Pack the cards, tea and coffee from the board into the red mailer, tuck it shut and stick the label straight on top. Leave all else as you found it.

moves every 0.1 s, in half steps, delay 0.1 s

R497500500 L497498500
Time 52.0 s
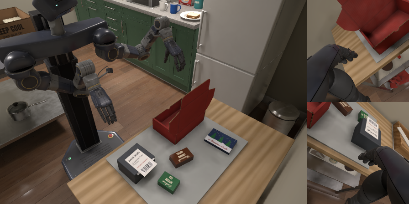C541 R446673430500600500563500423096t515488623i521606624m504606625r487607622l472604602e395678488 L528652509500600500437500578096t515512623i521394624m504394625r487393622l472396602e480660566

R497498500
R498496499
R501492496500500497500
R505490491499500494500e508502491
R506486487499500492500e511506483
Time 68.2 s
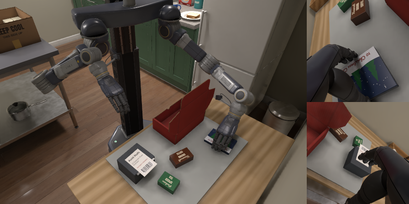C541 R464651422505600496571494429096t515488623i521606624m504606625r487607622l472604602e373639450 L583697412500600500564500577096t515512623i521394624m504393626r487393622l472396602e580645503

L499450504
L500466503
L500484503
hold
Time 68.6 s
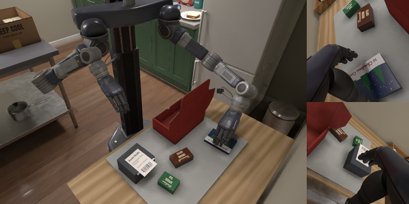C541 R463651422505600496571493429096t515488623i521606624m504606625r487607622l472604602e373639450 L583689412500600500564500577096t515512623i521394624m504393626r487393622l472396602e582642504

hold
hold
L499504502
L499512502
L499522502
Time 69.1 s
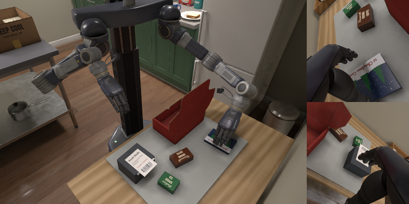C541 R463651422505600496571493429096t515488623i521606624m504606625r487607622l472604602e373639450 L583690412500600500564500577096t515512623i521394624m504393626r487393622l472396602e581643504

L499532502
L499536502
L499534502
L499524502
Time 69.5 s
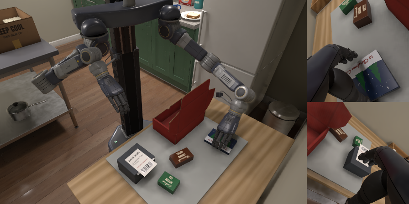C541 R463651422505600496571493429096t515488623i521606624m504606625r487607622l472604602e373639450 L583698412500600500564500577096t515512623i521394624m504393626r487393622l472396602e579646503

L499514502
hold
hold
Lt500496501i500504501m500505500r500504500l500503502
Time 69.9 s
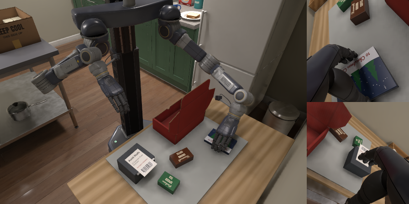C541 R463651422505600496571493429096t515488623i521606624m504606625r487607622l472604602e373639450 L583700412500600500564500577096t515512623i521394624m504393626r487393622l472396602e579646503

Lr500505500
Lt500501500i500506501m500505500r500505500l500503502
L500500503i500506500m500505500r500505500l500504502
Li500501500m500505500r500505500
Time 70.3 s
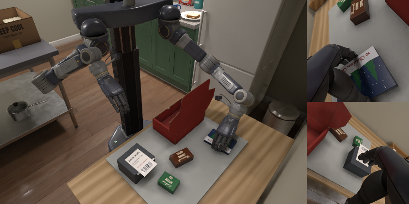C541 R463651422505600496571493429096t515488623i521606624m504606625r487607622l472604602e373639450 L583700412500600500564500577096t515512623i521401625m504397625r488399622l472400605e579646503

Li500498500m500505500r500505500l500503501
Lm500506500r500505500
Lm500506500r500501500
Lm500506500r500499500l501506503
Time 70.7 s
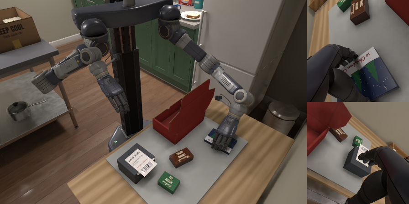C541 R463651422505600496571493429096t515488623i521606624m504606625r487607622l472604602e373639450 L583700412500600500564500577096t515513623i521399625m504403625r487404621l472403606e579646503

Lm500506500l501514504
Lt500491503i500502501m500502501r500501500l500505502
Lt500482504i500506501m500503501l500497499
Lt500475505i500510502m500505501r500503500
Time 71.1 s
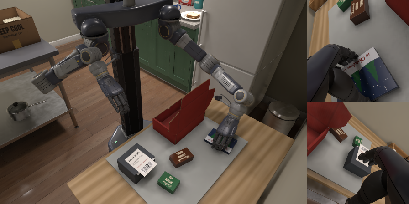C541 R463651422505600496571493429096t515488623i521606624m504606625r487607622l472604602e373639450 L583700412500600500564500577094t516510624i521400626m504403625r487403621l472409608e579646503

Lt500475504i500510502m500508500r500504501
Lt499477503m500509500r500505501
L497498500t499478503m500510500
L499490502
L499472502
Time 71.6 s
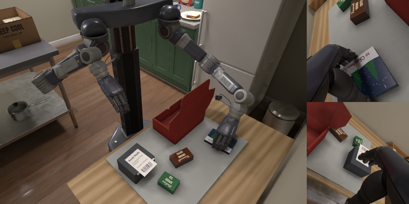C541 R463651422505600496571493429096t515488623i521606624m504606625r487607622l472604602e373639450 L583700412500600501564499577091t516508624i521401626m504403625r487403622l472406607e579646503

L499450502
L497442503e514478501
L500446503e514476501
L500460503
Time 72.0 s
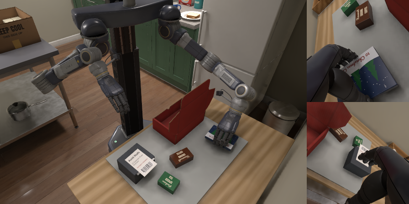C541 R463651422505600496571493429096t515488623i521606624m504606625r487607622l472604602e373639450 L583690412500600500564500577091t516508624i521401626m504403625r487403622l472406607e582642504

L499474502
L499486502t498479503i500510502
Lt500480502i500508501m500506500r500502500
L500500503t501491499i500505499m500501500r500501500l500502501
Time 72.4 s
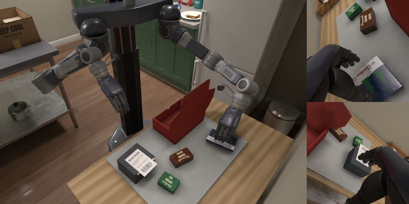C541 R463651422505600496571493429096t515488623i521606624m504606625r487607622l472604602e373639450 L583685412500600500564500577063t514489627i521410628m504412625r487407622l472406607e583641504

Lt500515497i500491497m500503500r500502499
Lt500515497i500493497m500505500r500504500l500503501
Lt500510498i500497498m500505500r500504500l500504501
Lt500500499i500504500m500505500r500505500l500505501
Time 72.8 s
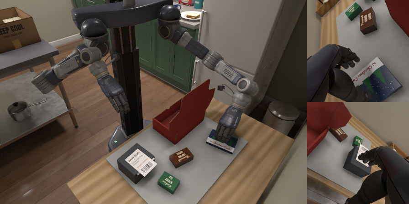C541 R463651422505600496571493429096t515488623i521606624m504606625r487607622l472604602e373639450 L583685412500600500564500577072t515498625i521406625m504415625r487410622l473409609e583641504

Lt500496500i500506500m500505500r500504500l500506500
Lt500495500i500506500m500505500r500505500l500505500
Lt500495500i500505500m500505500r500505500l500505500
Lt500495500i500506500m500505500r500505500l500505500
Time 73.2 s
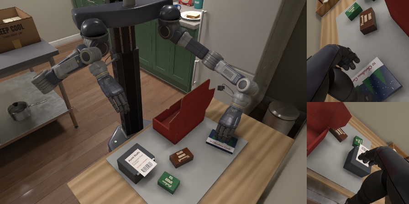C541 R463651422505600496571493429096t515488623i521606624m504606625r487607622l472604602e373639450 L583685412500600500564500577062t515494624i521413625m504421625r487416622l473416609e583641504

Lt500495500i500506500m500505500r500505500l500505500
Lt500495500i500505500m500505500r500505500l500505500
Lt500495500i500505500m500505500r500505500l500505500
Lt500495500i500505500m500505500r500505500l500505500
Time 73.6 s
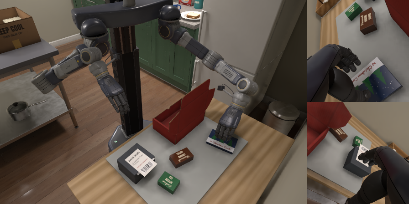C541 R463651422505600496571493429096t515488623i521606624m504606625r487607622l472604602e373639450 L583685412500600500564500577049t515488624i521419625m504427625r488422622l473423609e583641504

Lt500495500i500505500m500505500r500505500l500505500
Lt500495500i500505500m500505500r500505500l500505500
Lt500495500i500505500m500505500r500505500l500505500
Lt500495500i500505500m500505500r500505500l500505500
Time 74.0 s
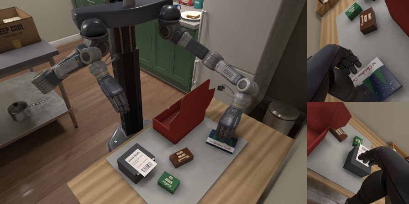C541 R463651422505600496571493429096t515488623i521606624m504606625r487607622l472604602e373639450 L583685412500600500564500577037t515482624i521426625m504434625r488428622l472429609e583641504

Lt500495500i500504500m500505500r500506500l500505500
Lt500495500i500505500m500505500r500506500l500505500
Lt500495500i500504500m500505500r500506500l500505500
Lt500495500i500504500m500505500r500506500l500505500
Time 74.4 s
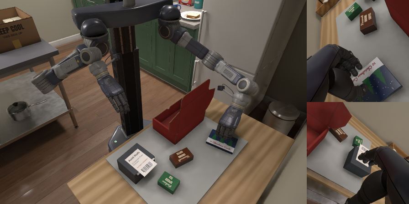C541 R463651422505600496571493429096t515488623i521606624m504606625r487607622l472604602e373639450 L583685412500600500564500577025t515476624i521432625m504440625r488435622l472435609e583641504

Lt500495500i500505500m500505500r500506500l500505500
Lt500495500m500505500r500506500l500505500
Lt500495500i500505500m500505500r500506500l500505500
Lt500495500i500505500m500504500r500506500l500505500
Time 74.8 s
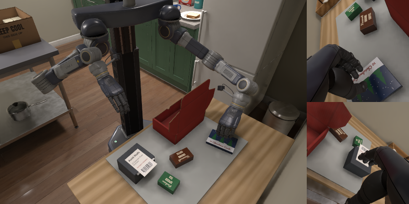C541 R463651422505600496571493429096t515488623i521606624m504606625r487607622l472604602e373639450 L583685412500600500564500577013t516470625i521437625m504446626r488443622l472442609e583641504

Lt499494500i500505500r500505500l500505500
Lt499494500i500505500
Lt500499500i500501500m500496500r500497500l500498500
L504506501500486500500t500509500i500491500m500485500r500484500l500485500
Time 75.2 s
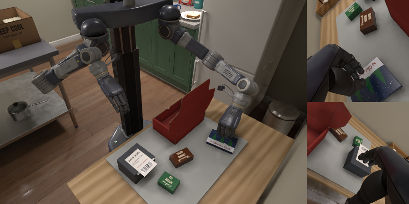C541 R463651422505600496571493429096t515488623i521606624m504606625r487607622l472604602e373639450 L583685412500600500564500577002t515463625i521443625m504449626r488448622l472447609e583641504

L510516500499470502500t500519500i500481500m500476500r500480500l500477500
L508514499497474500500t500525500i500476500m500475500r500478500l500475500
L504504501498488499500t500527500i500474500m500476500r500478500l501473498
Lt500527500i500474500m500476501r500472500l501478496
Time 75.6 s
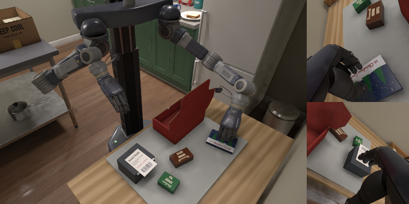C541 R464651422505600496571493429096t515488623i521606624m504606625r487607622l472604602e373639450 L585688412500600500551500586047t515484625i521421626m504423626r487425622l472421610e583644507

Lt500523498i500477498m500475500r500472499l501483494
Li500486498m500482499l500488494
hold
hold
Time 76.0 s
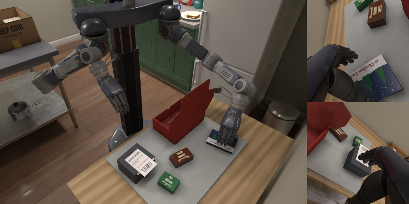C541 R463651422505600496571493429096t515488623i521606624m504606625r487607622l472604602e373639450 L585688412500600500551500586096t515510623i521394624m504395626r487394622l472398603e583644507

hold
L499506502t500501500l500499500
L499514502
L499524502
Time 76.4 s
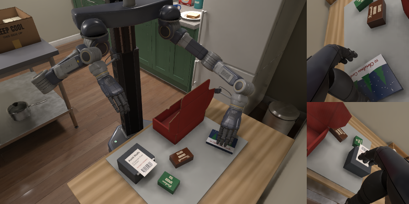C541 R463651422505600496571493429096t515488623i521606624m504606625r487607622l472604602e373639450 L585690412500600500551500586096t515512623i521394624m504394625r487394621l472395602e582645507

L499534502
L499540502
L500538503500502500500
L500528503
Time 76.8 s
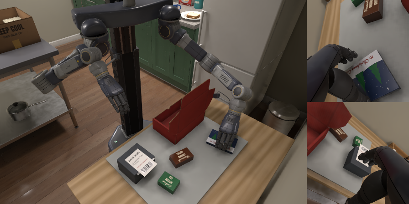C541 R463651422505600496571493429096t515488623i521606624m504606625r487607622l472604602e373639450 L585698412500600500551500586096t515512623i521394624m504394625r487394621l472395602e580648507

L499518502
hold
hold
hold
Lt500494501i500504501m500505500r500505500l500503502
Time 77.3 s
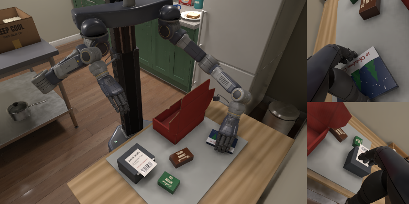C541 R463651422505600496571493429096t515488623i521606624m504606625r487607622l472604602e373639450 L585700412500600500552500586096t515513623i521394624m504394625r487394621l472395602e579649506

Lt500493501i500505501r500506500
Lt500498501i500506501m500506500r500505500l500503502
Li500502501m500506501r500506500l500504502
Lm500506501r500506500
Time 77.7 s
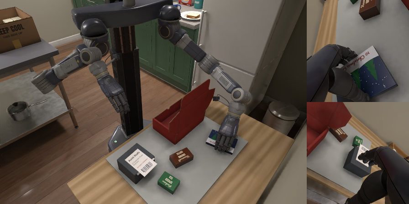C541 R463651422505600496571493429096t515488623i521606624m504606625r487607622l472604602e373639450 L585700412500600500552500586096t515511623i521399625m504399625r487400621l472400604e579649506

Lm500506500r500501500l500503501
Lt500499500i500499500
Lt500501500i500498499m500501500
Lt500493502i500502500m500501500r500502500l500501501
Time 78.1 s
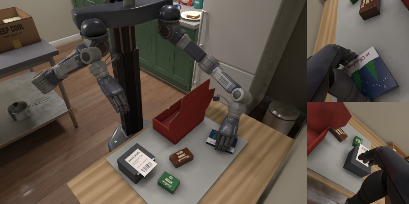C541 R463651422505600496571493429096t515488623i521606624m504606625r487607622l472604602e373639450 L585700412500600500552500586096t515512623i521398626m504402625r487401621l472403606e579649506

Lt500484504i500506502m500503501r500503501
Lt500477505i500508502m500506501r500504501
hold
Lt500479504i500510502m500508500l500502501
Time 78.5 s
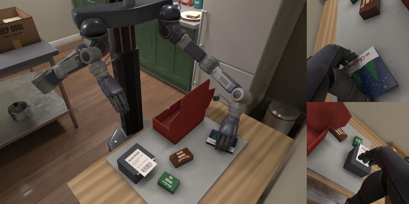C541 R463651422505600496571493429096t515488623i521606624m504606625r487607622l472604602e373639450 L585700412500600500552500586093t515509624i521400626m504402626r487402622l472404606e579648506

hold
L499502502
hold
L499500502
L499496502
L499488502
L499476502
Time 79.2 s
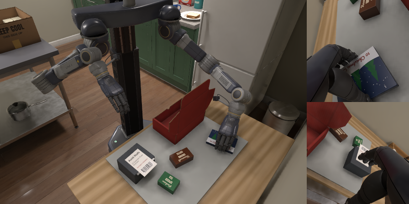C541 R464651422505600496571493429096t515488623i521606624m504606625r487607622l472604602e373639450 L585699412500600500552500586092t515509624i521401626m504402625r487402622l472405607e580648506

L499462502e512482502
L499452502
L500450503
L500456503
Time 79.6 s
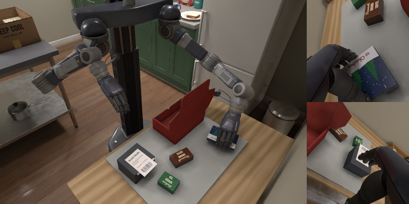C541 R463651422505600496571493429096t515488623i521606624m504606625r487607622l472604602e373639450 L585690412500600500552500586092t516509624i521401626m504402625r487402622l472405607e582645507

L499468502
L499480502
L499490502
hold
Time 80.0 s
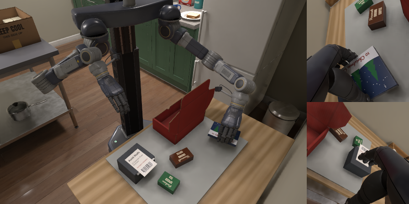C541 R463651422505600496571493429096t515488623i521606624m504606625r487607622l472604602e373639450 L585686412500600500552500586092t516509624i521401626m504402625r487402622l472405607e583643507

L500498503
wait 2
L504496514t498480503m500508500
L512496533500502500500
L523496560502506501500
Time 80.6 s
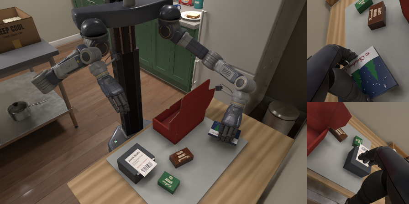C541 R463651422505600496571493429096t515488623i521606624m504606625r487607622l472604602e373639450 L586685415500600500552500585092t515508624i521401626m504402625r487402622l472405607e584644510

L533494581503508500500
L539492591503508500500e518508564
L540494597503508500500e515506567
L540494597503508500500e511506566
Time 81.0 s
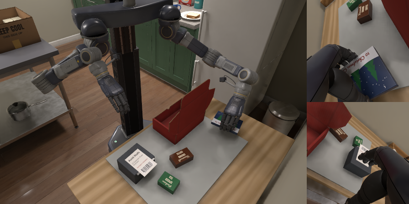C541 R464651422505600496571493429096t515488623i521606624m504606625r487607622l472604602e373639450 L594684434501600502557498582092t515508624i521401626m504403625r487402622l472405607e587647524

L538492596503510500500
L530492594503510500500
L519490590503508500500
L505488586502508501500
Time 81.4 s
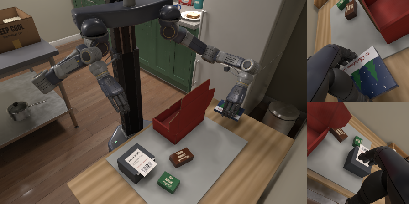C541 R464651422505600496571493429096t515488623i521606624m504606625r487607622l472604602e373639450 L601683455501600503563497578091t515508624i521401626m504403625r487402622l472405607e587649538

L488486581500506500500e488512560
L469484576500506500500e482516560
L455482572499506502500e475522557
L437478565499506502500t500481503e467528553
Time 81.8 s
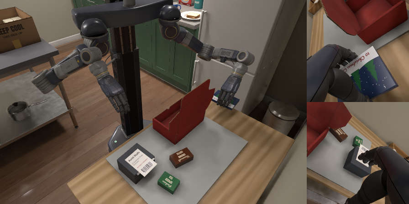C541 R464651423505600496571493429096t515488623i521606624m504606625r487607622l472604602e373639450 L595680472501600502567498575091t515508624i521401626m504403625r487402622l472405607e582654552

L425478558499506502500e462528547
L421480544497504503500e463528537
L418482528497504503500
L420486510499504502500
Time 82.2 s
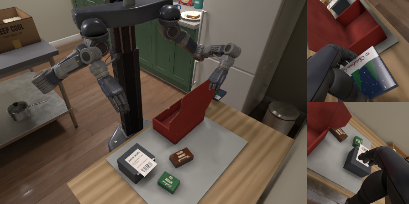C541 R464651423505600496571493429096t515488623i521606624m504606625r487607622l472604602e373639450 L578676482500600500569500572092t515508624i521401626m504403625r487402622l472405607e574660561

L424490492
L427496472499502502500
L430500456e505506468
L431502439499502502500
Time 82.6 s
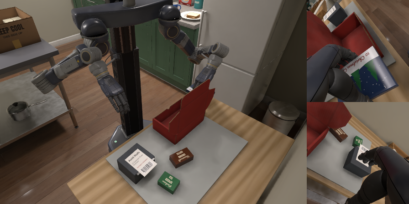C541 R464651422505600496571493429096t515488623i521606624m504606625r487607622l472604602e373639449 L562675476500600499570501571092t515508624i521401626m504403625r487402622l472405607e572663557

L434504426500502500500
L436506420500502500500
L438506418
L438506418500502500500e519486420
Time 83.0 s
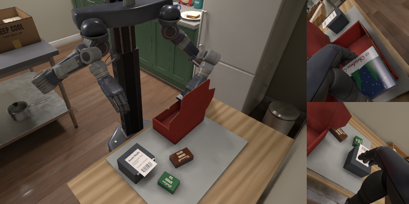C541 R464651422505600496571493429096t515488623i521606624m504606625r487607622l472604602e373639449 L548676458500600500572500570092t515508624i521401626m504403625r487402622l472405607e577662541

L436506420e514482416
L439510422e505486421
L446516430
L460532447
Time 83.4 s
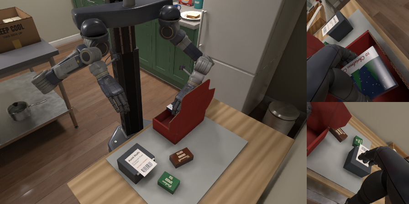C541 R463651422505600496571493429096t515488623i521606624m504606625r487607622l472604602e373639449 L534679441500600501572500569091t515508624i521401626m504403625r487402622l472405607e578659523

L475546464497500500500
L488562483
L497570497
L502558501
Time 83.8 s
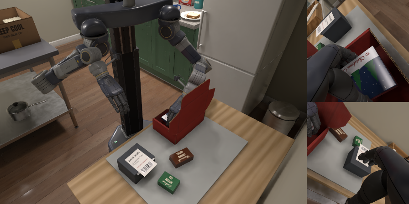C541 R463651422505600496571493429096t515488623i521606624m504606625r487607622l472604602e373639450 L530692436500600500572500569091t515508624i521401626m504403625r487402622l472405607e573664522

L503542503e491510511
L500526503
L500512503
L500504503
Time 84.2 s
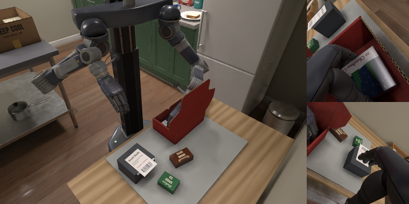C541 R463651422505600496571493429096t515488623i521606624m504606625r487607622l472604602e373639450 L530699436500600500572500569091t515508624i521401626m504403625r487402622l472405607e571666524

hold
hold
hold
R523512472502502501500t500505501i500495501m500495500r500495500l500497502 Lt500491502i500504501m500504500r500502500
R547524443505502504500 L502496501t499500500i500501500m500501500r500500501
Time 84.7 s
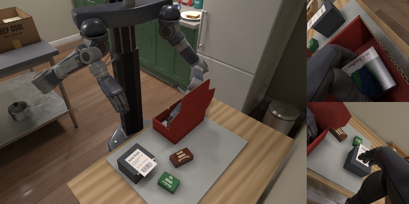C541 R464651422505600496570493429096t515488623i521605624m504606625r487607622l472604602e375639447 L530699436500600500572500569092t515508624i521401626m504403625r487402622l472405607e571666525

R560530430503498503500t500505501i500494501m500495500r500495500l500497502 L500484500t500501500i500499500m500498500r500498500l500499499
R562530427499494502500t500503500i500498500m500499500r500496500l500496502e547496445 L500466500t500502499i500497499m500497500r500497500l500497499
R564530428496492502500t500508501i500496500m500498500e550494448 L500442503t500502499i500497499m500496500r500496500l500496498
R564528428496492502500t500502500i500499500m500497500l500498501e553496450 L502426507i500497499m500493500r500493500l500493497
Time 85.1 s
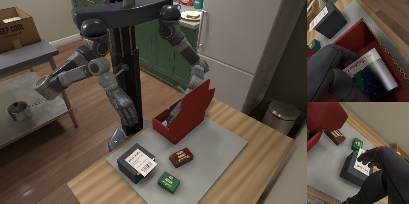C541 R477658405503600498572497431090t515495624i521599625m504601625r488600622l472599605e386638434 L531694436500600500572500569096t515510623i521399626m504400625r487400622l472405607e574663523

R562530427497492500500t500506501i500497500e554498456 L509424515498496506500l500493496
R562530427497490500500t500498500i500501500 L518430525494490513500i500495498l500493496
R564528428496490502500 L533436542487482523500t500500501l499494497
R564528428496492502500 L546444558482476529500i500497499
